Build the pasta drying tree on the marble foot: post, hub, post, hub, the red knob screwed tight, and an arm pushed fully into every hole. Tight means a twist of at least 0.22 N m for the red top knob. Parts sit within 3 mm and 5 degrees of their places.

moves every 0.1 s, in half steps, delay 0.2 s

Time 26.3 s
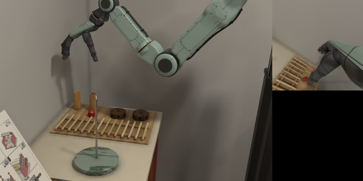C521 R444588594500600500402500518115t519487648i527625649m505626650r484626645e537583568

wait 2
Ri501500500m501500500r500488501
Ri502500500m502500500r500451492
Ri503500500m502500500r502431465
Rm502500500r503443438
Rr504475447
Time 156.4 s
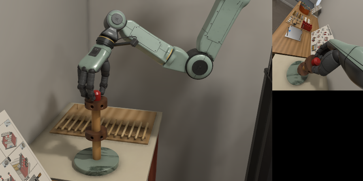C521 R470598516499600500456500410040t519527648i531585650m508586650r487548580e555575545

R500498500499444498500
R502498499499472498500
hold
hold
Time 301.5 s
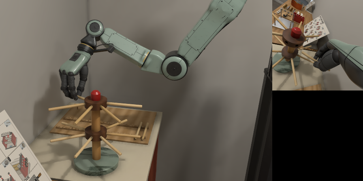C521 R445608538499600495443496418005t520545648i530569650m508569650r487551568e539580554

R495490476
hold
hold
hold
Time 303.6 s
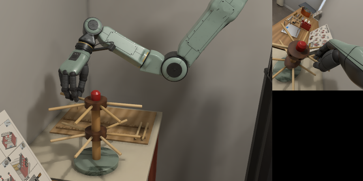C521 R450606527499600494451494413008t519543649i530570650m508570649r487551568e541582550

Rt500496500i500505500m500505500
Ri500504500m500504500
Rt500496500i500502500r500499503
Rr500499506
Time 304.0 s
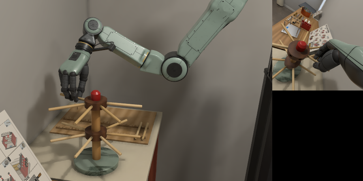C521 R450606527499600494451494413015t520540649i530574650m508574649r487551568e541582550

Rt500499500r500499506
Ri501500500r500499506
Rr500499506
Ri500501500r500499504
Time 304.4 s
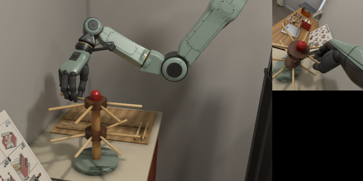C521 R450606527499600494451494413017t520538649i530574650m509574649r487550574e541582550

Rr500499503
R501488502t500502500i500499500
R503466505500502500500t500506498i500497499m500498499r500500499
R520460519500512500500t500501500i500501500m499500500r499500500
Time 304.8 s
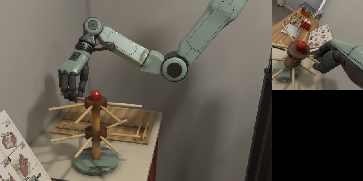C521 R451605527499600494451494413017t520538649i531574650m509574649r487548580e541582550

R547474544501524496500i500500501m500499500r500500501
R567496563501534494500i500500501m500500501r500500501
R576514570503538495500
R576534568503538495500
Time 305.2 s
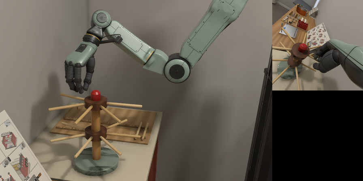C521 R459599536499600495437495422015t519540649i531574650m508573649r487548580e548586553

R571548564503538495500
R568558560503538495500
R566564557504536493500
R565570553504536493500
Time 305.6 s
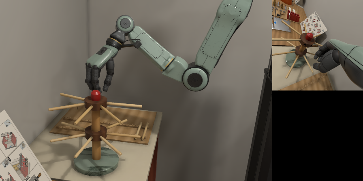C521 R475608550501600496418498443015t519539649i531573650m508573650r486548580e568594552

R562574550503538495500
R561578547503538495500
R559580545506538493500
R558582543506538493500
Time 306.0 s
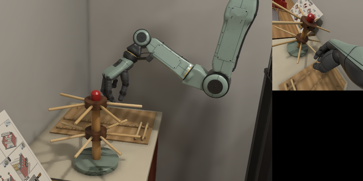C521 R487622560504600497406502465015t519539649i531573650m508573650r486548580e583597549

R556582540505538495500
R557584538505538495500
R556586534505536495500
R547578528505532495500
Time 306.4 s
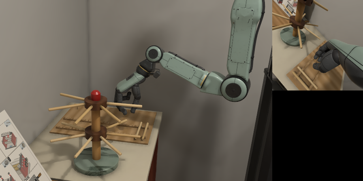C521 R501642570508600497400508497015t520539649i531573650m508573650r486548580e603597540

R532564520503526497500
R518542511502518499500
R509518504
R502504500
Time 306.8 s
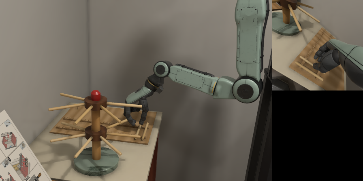C521 R508654574510599497402510515015t519539649i531573650m508573650r486548580e609596537

hold
hold
R501516502502500499500
R501532502
R501534502
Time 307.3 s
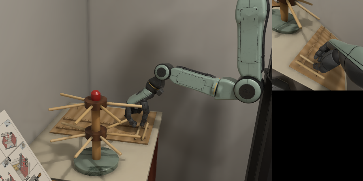C521 R509656574510599498402510517015t520539649i531573650m508573650r486548580e610596536

R502526500
R500514500
Rt500499500
hold
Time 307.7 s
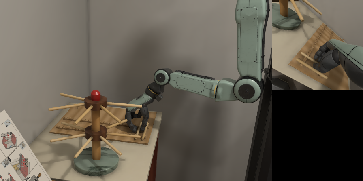C521 R509662575511599499402511517014t520540649i531573650m508573650r486548580e610596536

hold
hold
Rt500503500i500496500m500496500
Rt500504500i500494500m500495500
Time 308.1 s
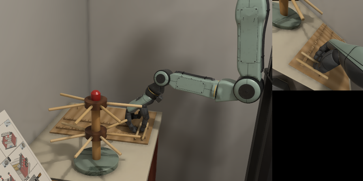C521 R509663575510599499402510517014t520540648i531573650m508573650r486548580e610596536

Rt500504500i500494500m500495500
Rt500499500i500494500m500494500
Ri500499500m500497500
Rt501508498i499496498m500498498r500500499
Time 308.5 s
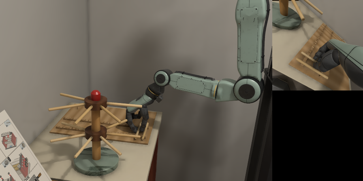C521 R509663575510599499402510517008t520542649i531568651m508569650r486548580e610596536

Rt501517495i498493497m499496497r500500496
Rt502522493i498490496m499493496
Rt502519493m499492496r500500496
R500500500r500500497
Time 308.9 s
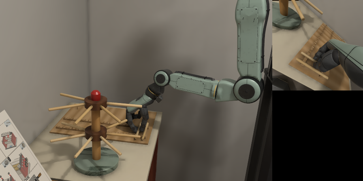C521 R509663575510599499402511517005t519543648i530567650m508567650r487548577e610596536

R500492500r500500497
R500478500r500501497
R500470500
R500470500r500501497
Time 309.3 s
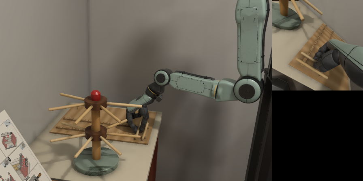C521 R509662575510599499402511517005t519543648i531567650m508567649r487549573e610596536

R500476500
Rr500501497
hold
hold
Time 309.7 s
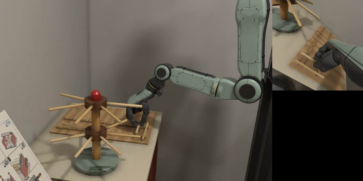C521 R509656575510599499402510517005t519543648i531567650m508567649r486550570e610596536

R490478498501506502500r500501499
R479452495502512507500
R464434487506518510500
R454422479507522512500
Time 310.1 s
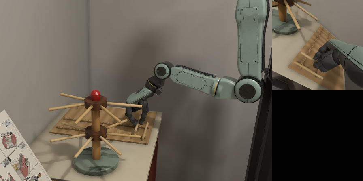C521 R507651574508600499403508522005t519543648i531567650m508567649r486551568e611596537

R455416466507524512500
R461418456505524512500
R474424446507522514500
R483430442506522516500
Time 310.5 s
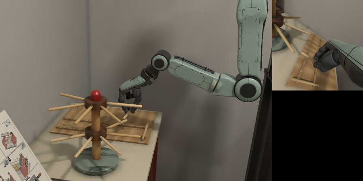C521 R498635569500600504407499537004t520544648i531567650m508567650r486551568e610596540

R490436440506520516500
R492442440507520514500
R492446440507520514500
R490450440507518514500
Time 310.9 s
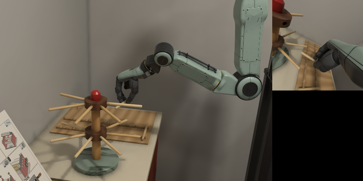C521 R494618555488599511417484553004t520544648i531567650m508567649r486551568e609597546

R490454438507518514500
R489460442507518512500
R487472452506516510500
R488486466503510505500
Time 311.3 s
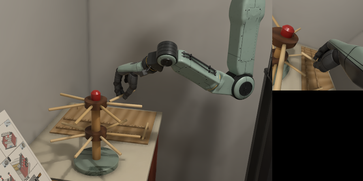C521 R492607542478596519428471563004t520544648i531567650m508567649r486551568e600597547

R493496486
hold
R500500502
hold
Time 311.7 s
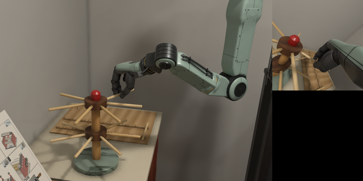C521 R490606538477595522431468566004t520544648i531567650m508567650r486551568e596598545

R499500498500500502500
R496498493498500501500
R491498487498500501500
R487498485i498489496
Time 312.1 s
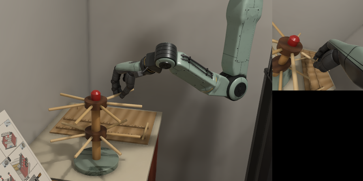C521 R490605538476595521432468566004t520544648i531567650m508567649r486551568e596598545

R483500484
R482502481
R484502482
R491500487
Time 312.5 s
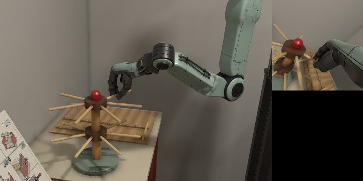C521 R486605534476595521432468566004t519543648i531566650m508567650r486551568e591598542

R496500493
R499500498
hold
hold
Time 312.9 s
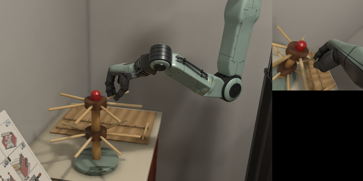C521 R485605532476595521432468566004t519544648i531566650m508567649r486551568e590597541

Rt501514496i498492497m500494497
Rt500505499i499497499m500498499
Rt500499500i500501500m500501500
hold
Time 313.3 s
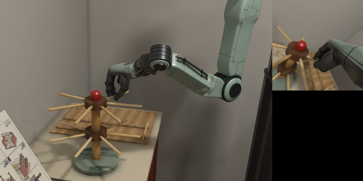C521 R485605532476595521432468566005t519543648i531567650m508568650r486551568e590597541

Ri500501500m500501500
Rt501500500
Rt501497500i500503500m500503500
Rt501494500i500507500m500505500r500499503
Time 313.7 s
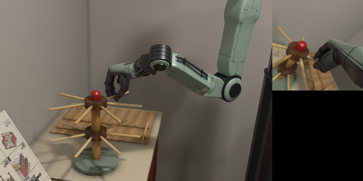C521 R485605532476595520432468566009t519541648i531569651m508569650r486551568e590597541

Rt500495500i500506499r500498507
Rt500498500r500497508
Rt500501500m500501500r500499507
Rr500499505
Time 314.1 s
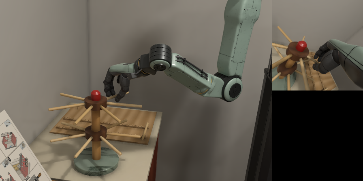C521 R485605532476595520432468566019t520536648i531575650m508574650r487549574e590597541

Rr500500503
Ri500499500
Rr500500501
R500496500t500501500m500499500
R507478498500498500500i500501500
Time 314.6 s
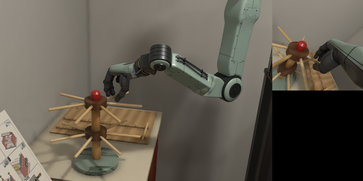C521 R485605532476595520432468566018t520537648i531574650m508575650r487548579e590597541

R514458501499496498500t500506499i499498500m500497499r500500498
R525454533496490491500t500499500i500501500m500499500r500501500
R532464565493484486500t500504499i500498500m500498499r500500499
R535488578494482484500t500499500i500500501m500501500r500500501
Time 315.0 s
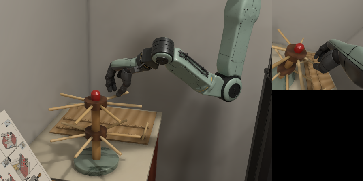C521 R487599532477595519430470564014t520541648i530574650m508572649r487548579e589597541

R534508574494482484500t500501500i500499500m500499500
R531522567494482484500t500497501m500502501
R531536559494480484500t500498501m500501501
R531550553494480484500m500501500
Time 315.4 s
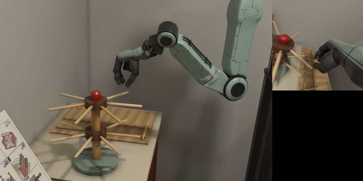C521 R495599550488599510417485554014t520540648i531573650m508572650r487548579e598598545

R531564551492480484500
R533576549492478482500
R534586545492478482500
R531592540492480482500
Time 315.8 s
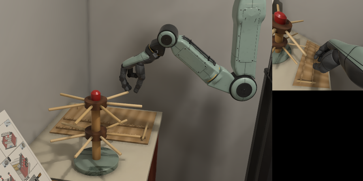C521 R503613561501600503408500540016t520539649i531573650m508573650r487548580e607597543

R531598534494482482500
R532598530495484485500
R530600528495486488500
R529600525494490490500
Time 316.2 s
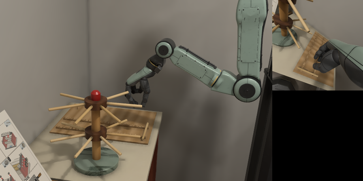C521 R511634569515599498404515525016t520539649i531573650m508573650r487548580e610596539

R526588519496492491500
R518566512499494494500
R511542507500496498500
hold
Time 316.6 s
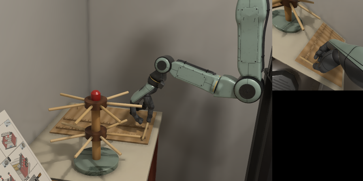C521 R516652573521598495404522518016t520539649i531573650m508573650r487548580e610596537

R502502500
hold
hold
R500516502500500498500
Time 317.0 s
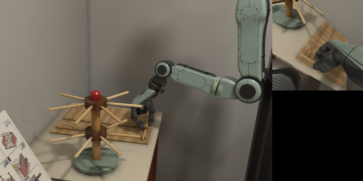C521 R517655573522598496404522517016t520539649i531573650m508573650r487548580e611596536

R500532502
R500534500
R500528500
R500516500
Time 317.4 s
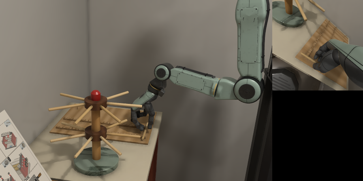C521 R517661574523597496404523517016t520539649i531573650m508573650r487548580e610596536

hold
hold
Rt500502500m500499500
Rt500506500i500497501m500495500
hold
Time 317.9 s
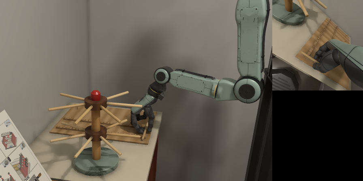C521 R517662574522597496404523517015t520539649i531573649m508573650r487548580e610596536

Rt500505500i500496500m500495500
Rt500501500i500494500m500501500
Rt500504499i500497499m500498499
Rt501511496i499495498m500495498r500500498
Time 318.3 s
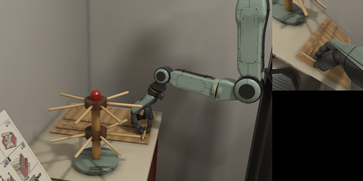C521 R517662574522597496404523517007t520543649i531569651m508570650r487548580e610596536

Rt502518493i498492496m499492496r500500496
Rt502520493i498490496m499491496
Rr500500496
R500498500r500500497
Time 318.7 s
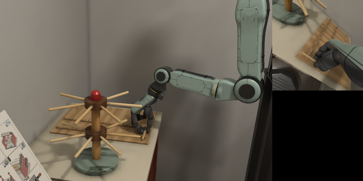C521 R517663573522597496404523517005t520545648i531569650m508569649r487549576e610596536

R500486500r500500497
R500472500r500501497
R500468500
R500472500r500501497
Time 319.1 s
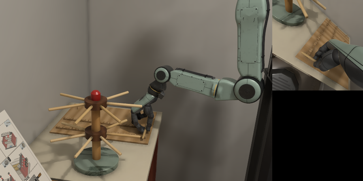C521 R517659573522597496404523517004t520545648i531569650m508569650r487549572e610596536

R500482500
Rt502518493r500501497
hold
hold
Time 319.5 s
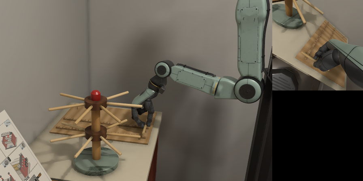C521 R517655573522597496404523517004t520545648i531569650m508569650r486550569e610596536

R490478498501496504500
R479454495500494508500
R464434487501490513500
R451424482501488515500
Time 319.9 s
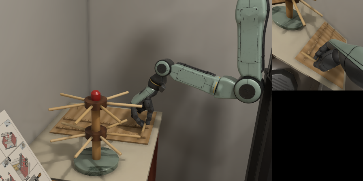C521 R515651573519598497403520515004t520545648i531569650m508569650r486551567e610596536

R443422474500488516500
R439424471500488516500
R438428469499488514500
R435430464499488514500
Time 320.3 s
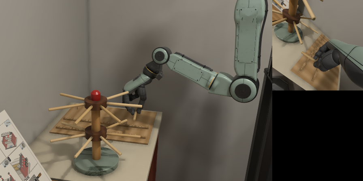C521 R504636569509600499401509507004t520545648i531569650m508569650r486551567e607597539

R433434461499488514500
R429438460500488516500
R427442460500488516500
R428444458498490516500
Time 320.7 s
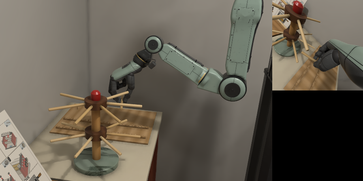C521 R487619559497600500400497497004t520545648i531569650m508569650r486551567e594598544

R426448458498490516500
R430454458501488515500
R445468462499490512500
R462482470500494510500
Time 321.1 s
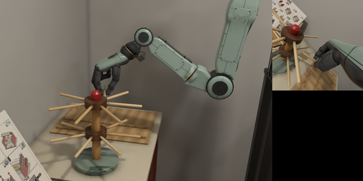C521 R470608550486599499402486488004t520545648i531568650m508569650r486551567e582597546

R481490483
hold
hold
R500502500498500501500
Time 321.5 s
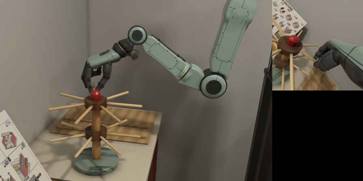C521 R465605546482598499403482486004t520545648i531568650m508569650r486551567e578596546

hold
hold
R503500497
R507498489500498500500
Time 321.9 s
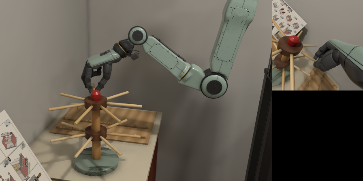C521 R465605546481598498403481486004t520545648i531568650m508569650r486551567e579596546

R506498483
R505500479
R504502474
R504500474
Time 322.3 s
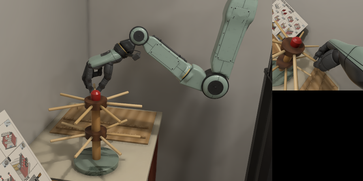C521 R466605542481598498403481485004t520545648i531569650m508569649r486551567e580597546

R503500480
R503502488
R501502494
hold
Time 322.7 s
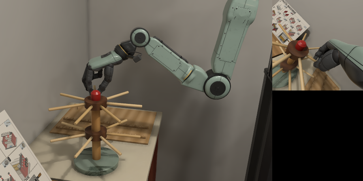C521 R467605538481598498403481485004t520545648i531569650m508569649r486551567e581597545

hold
Rt501509497i499495498m500496498r500501500
Rt500501500i500499500m500499500r500500499
Rt500499500i500501500m500501500r500499500
Rr500499500
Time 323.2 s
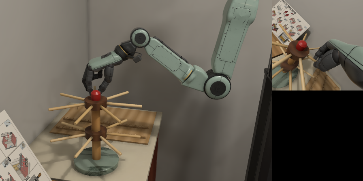C521 R467605538481598498403481485006t519544649i531569650m508569650r486551567e581597545

Ri500501500m500501500
Rt500500499i500501500m500501500
Rt500495500i500505500m500505500r500500501
Rt500494500r500499506
Ri500503500m500503500r500499508
